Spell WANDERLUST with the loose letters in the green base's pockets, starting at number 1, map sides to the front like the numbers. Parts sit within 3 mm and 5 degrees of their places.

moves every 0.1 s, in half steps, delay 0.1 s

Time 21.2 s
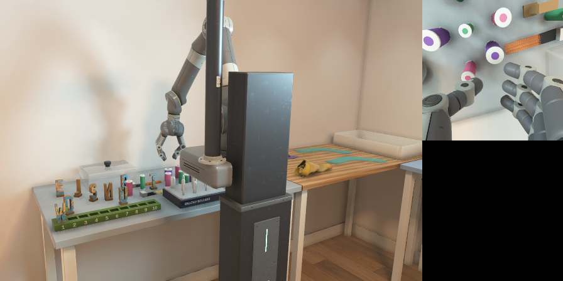C512 R453609675487599507404490474030t500472676i530526678m500526678r470526678e507467622

R565500612504472498500
R563500612504474500500
R563500612504474500500
R563500612504476500500
R564500610502476500500
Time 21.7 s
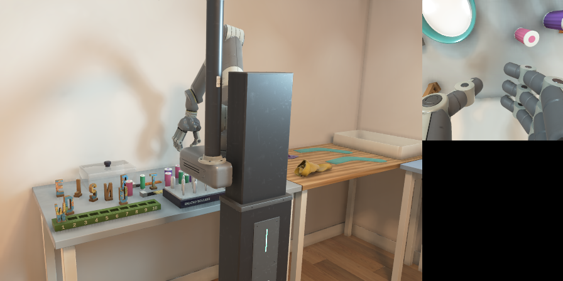C512 R472609706486599506415491449030t500472676i530526678m500526678r470526678e521477638

R564500610502478500500
R562504608502480500500
R552514593504484500500
R543524577504488500500
R529532550502492500500
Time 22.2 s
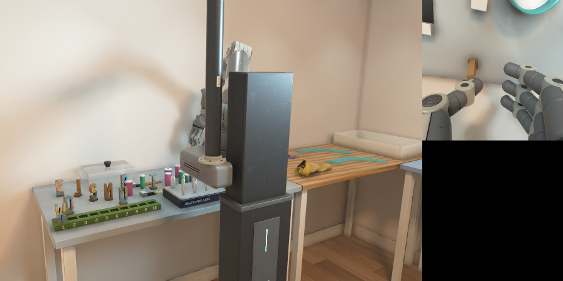C512 R489610735484599503426491433030t500472676i530526678m500526678r470526678e531493653

R515534525
R503522510
hold
hold
hold
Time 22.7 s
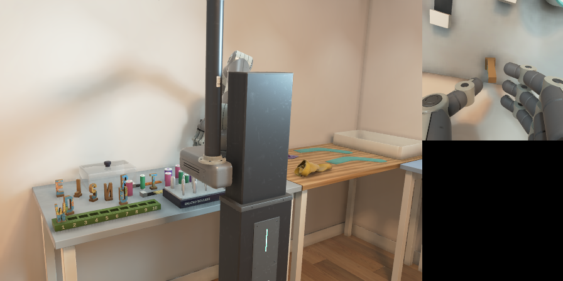C512 R493616742484599503429491430030t500472676i530526678m500526678r470526678e532501658

hold
R498504498500498500500
R496510500
R496512500500498500500
R498510500
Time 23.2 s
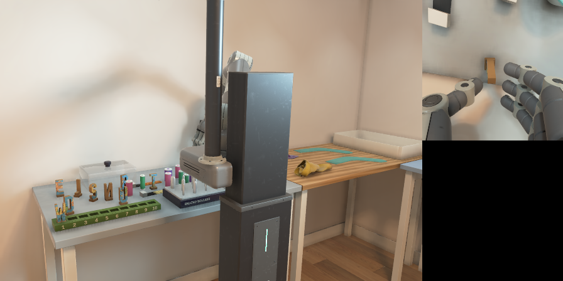C512 R493618742484599503430491429030t500472676i530526678m500526678r470526678e532501658

R498510500
R500510500
R500512500
R500512500
R500510500
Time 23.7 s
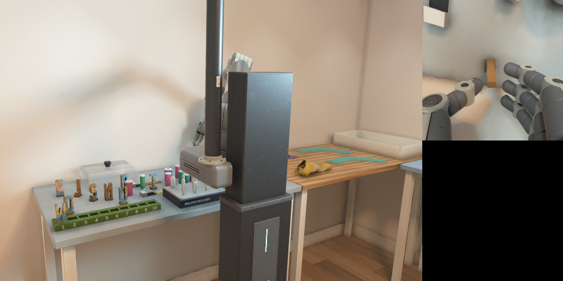C512 R492621742484599503430491429030t500472676i530526678m500526678r470526678e532503659

R500508500
R500506500
hold
hold
Rt500501500m500499500
Rt500511500m500494501
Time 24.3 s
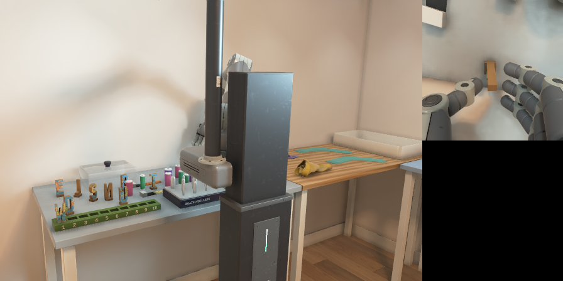C512 R492622742484599504430491429030t500472676i530526678m500526678r470526678e532504660

hold
Rm500493501
Rm500492500
Rm500492499
hold
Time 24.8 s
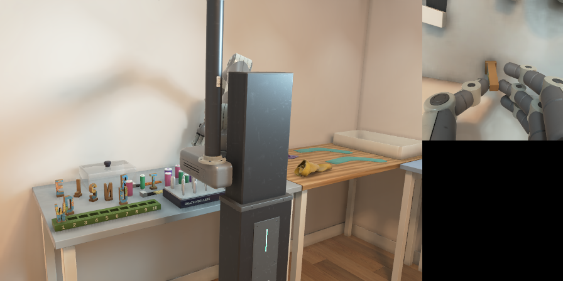C512 R492622742484599504430491429012t500482676i530526678m500517679r470526678e532504660

Rt500502500m500491498
Rt500504499m500489496
Rt500505498m500488496
Rt500507498m500487495
Rt500509497
Rt500510496
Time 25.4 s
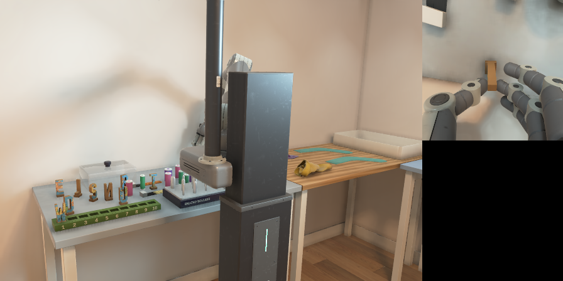C512 R492622742484599504430491429009t500482677i530526678m500514679r470526678e532504660

R500496498
R500474498
R496448494500504500500
R484426471500510500500
R471416446500514500500
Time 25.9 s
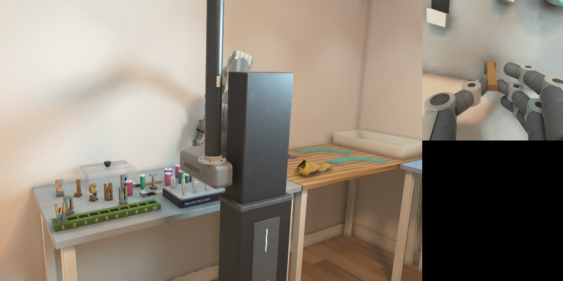C512 R492615741484599504428491431009t500482676i530526678m500514679r470526678e532500658

R457424419500518500500
R448444401500520500500
R440464390498522500500
R441476388498526500500
R439486386498526500500
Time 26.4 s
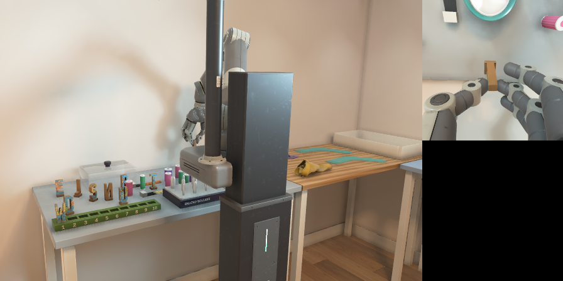C512 R478599716485599508416492446009t500482676i530526678m500514679r470526678e526478639

R439492386498526500500
R439498386498528500500
R439500386498530500500
R439500386500530500500
R439498386500530500500
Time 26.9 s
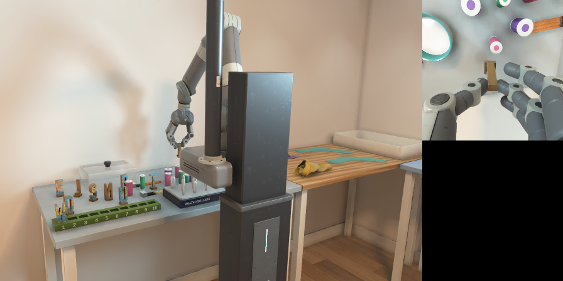C512 R461598685488599512405492470009t500482676i530526678m500514679r470526678e514465620

R439500386498532500500
R437500386498532500500
R437500386498534500500
R439500386498534500500
R439500386498534500500
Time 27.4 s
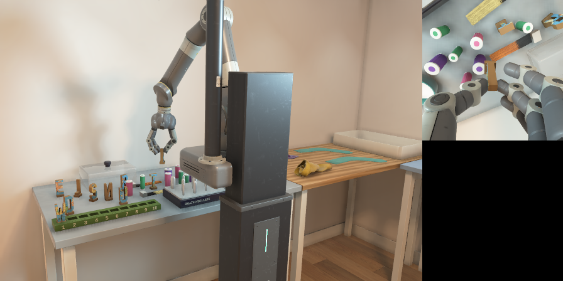C512 R443598654493599515400492501009t500482676i530526678m500514679r470526678e504459603

R439500388498534500500
R439500388500532500500
R439500386500532500500
R439500386498534500500
R439500388498534500500
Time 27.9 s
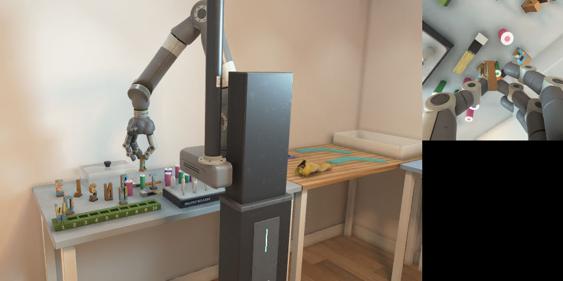C512 R426597623498599517405493532009t500482676i530526678m500514679r470526678e496459594

R439500388498532500500
R439500386498530502500e446516491
R439500386500530502500e442520491
R439500388500530500500e439524482
R439502386498528500500
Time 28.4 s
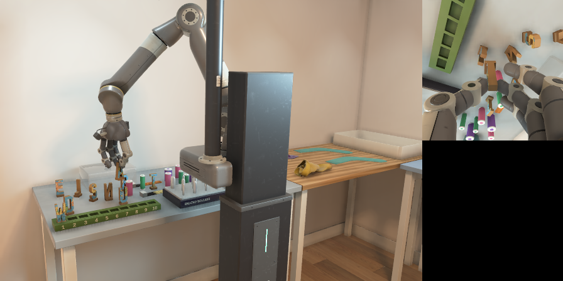C512 R409597591503599516419493559009t500482676i530526678m500514679r470526678e481463591

R439502386498526500500
R441504388498524500500
R439510388500524502500
R440522390500522502500
R444534396498520502500
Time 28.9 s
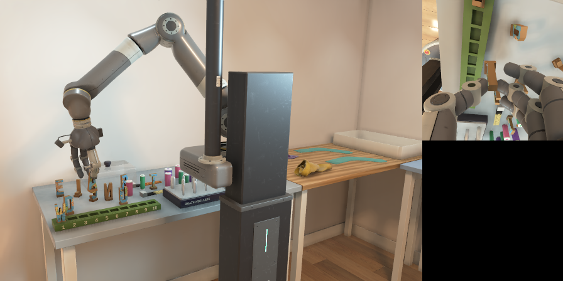C512 R391599560507599515436493577009t500482676i530526678m500514679r470526678e463473582

R455550417498516502500
R468560440500512502500
R482556465500508502500
R491544487
R498524500498500502500
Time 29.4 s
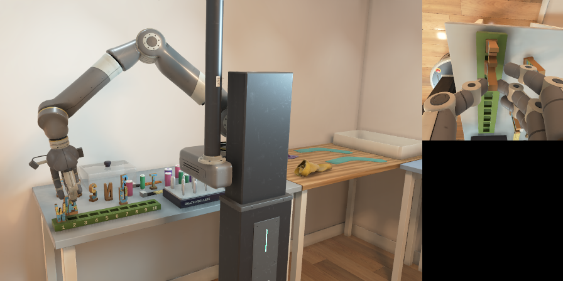C512 R382613543509599514446493584009t500482676i530526678m500514679r470526678e447487571

hold
hold
R500498500
hold
R498500498504500502500
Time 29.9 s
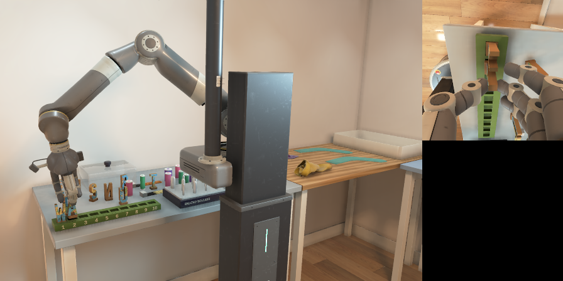C512 R382615543509599513446493584009t500482676i530526678m500514679r470526678e446489571

R498500496508500504500
R500502498
R502506502
R504508504
R504508502
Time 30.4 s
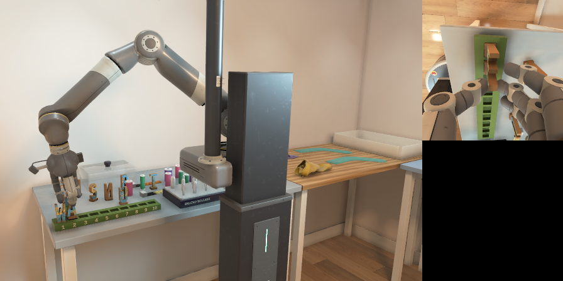C512 R381616543507598517446489584009t500482676i530526678m500514679r470526678e446489569

R502510500
R500512500
R500510500
R500506498
hold
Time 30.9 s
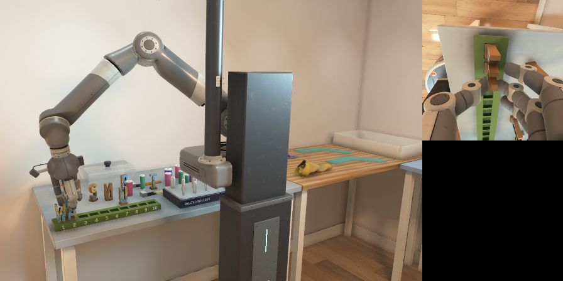C512 R382619543507598517446489584009t500482676i530526678m500514679r470526678e445490569

R500502500
hold
hold
Rt500501500m500499500
Rt500499500m500499500
Rt500498500i500502500m500501500r500502500
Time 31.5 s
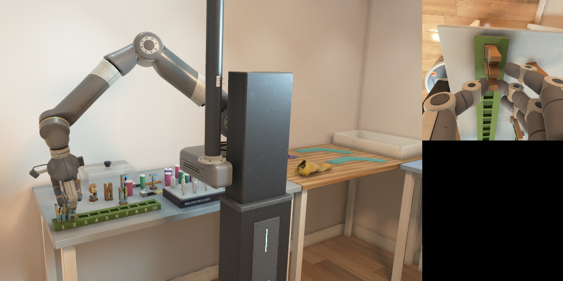C512 R382619542507598517446489584009t500483676i530526678m500515679r470526678e445490569

Rt500497500i500503500m500502499r500503500
Rt500496500i500505500m500503499r500505500
R500496502t500491500i500506500m500509499r500506500
R502476504i500502500m500510499r500502500
R505456514500502502500t500495499i500499500m500507499r500499500
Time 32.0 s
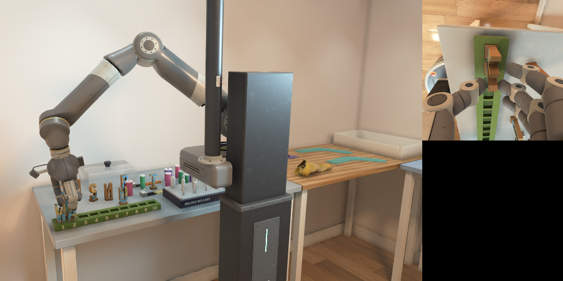C512 R381619543507598517446489584018t500477676i530530678m500519679r470530678e445490569

R513450547498502504500i500495500m500503500r500495500
R521458583496500504500i500495500r500495500e543454557
R527476610496502504500
R531492620494502506500
R533500622494502506500
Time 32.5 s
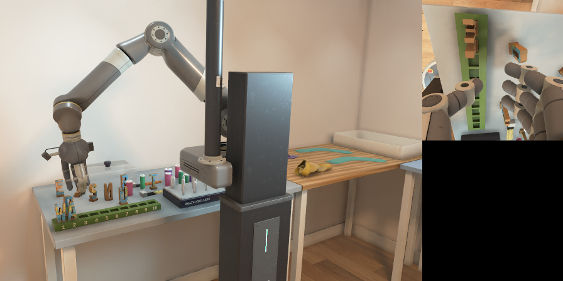C512 R386609559504599515448489585030t500472675i530526678m500526678r470526678e455479579

R533500624494502506500
R531500622494502506500
R531500618496502506500
R528510604498502506500
R521522579498502504500
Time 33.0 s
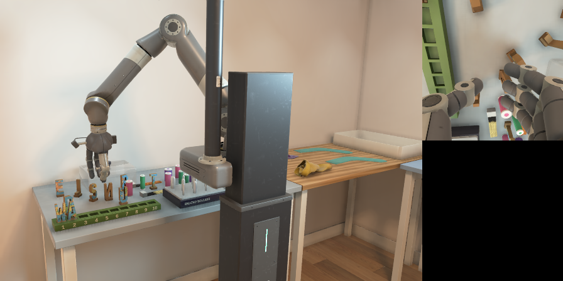C512 R395609592498600509450491586030t500472675i530526678m500526678r470526678e467472595

R513534549
R505536522
R502522506
R500506500
hold
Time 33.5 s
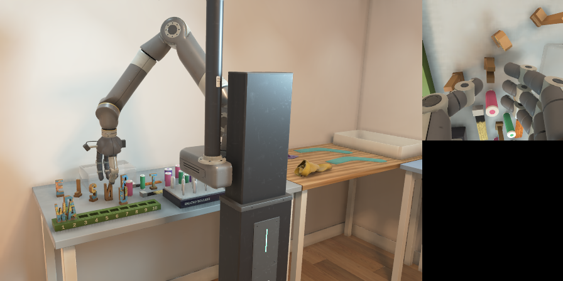C512 R398616604496600507451492587030t500472675i530526678m500526678r470526678e467474601

hold
hold
hold
R502502500
R500508498
R500510498
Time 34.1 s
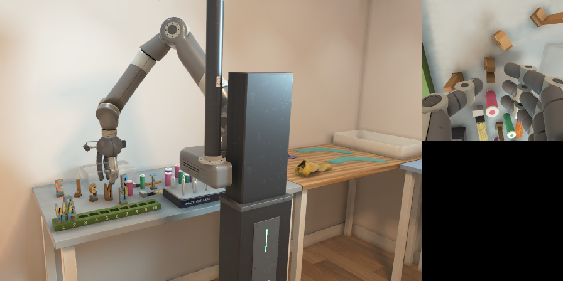C512 R398617604496600508451491587030t500472675i530526678m500526678r470526678e467474601

R500510500
R502510500
R502512500
R500512500
R500510500
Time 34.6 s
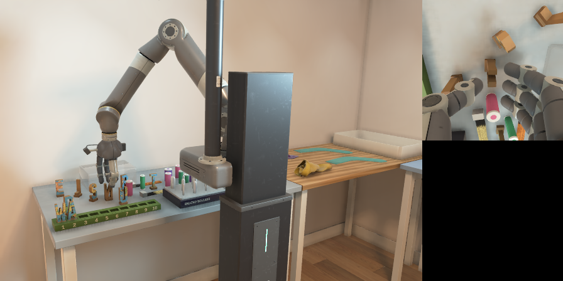C512 R398620604496600508451491587030t500472675i530526678m500526678r470526678e465475601

R500510502
R502512502
R500508500
hold
hold
